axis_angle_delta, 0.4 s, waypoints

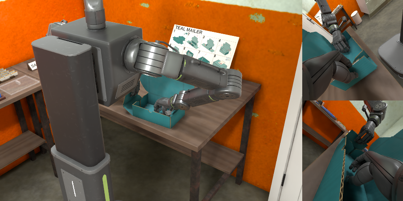R 387 -7 21, 8 33 -94, 21 92 34, 19, tips 13 24 105, 17 56 106, 3 56 106, -11 56 102, -23 58 92. L 380 158 78, -1 11 -99, -7 99 11, 0, tips 12 -32 104, 16 -42 104, 3 -43 105, -10 -44 102, -24 -46 92. Base. Camera -688 -763 879, 69 51 -51, 58 -81 -3

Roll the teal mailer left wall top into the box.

right position: 0.0 -0.2 -0.6; rotation: -0.51 0.19 -0.84 0.1; gripper: 3.9; thumb: -0.1 -2.0 0.1; index: 0.0 0.0 -0.1; middle: 0.0 0.0 0.0; ring: 0.0 0.0 0.0; little: 0.0 0.0 0.0
left position: 0.3 -1.5 1.2; rotation: 1.00 0.04 0.08 7.3; thumb: 0.0 -0.3 -0.1; index: 0.0 0.1 -0.1; middle: 0.0 0.1 -0.1; ring: 0.0 0.1 0.0; little: 0.0 0.1 0.0
base: 0.0 0.0 0.0
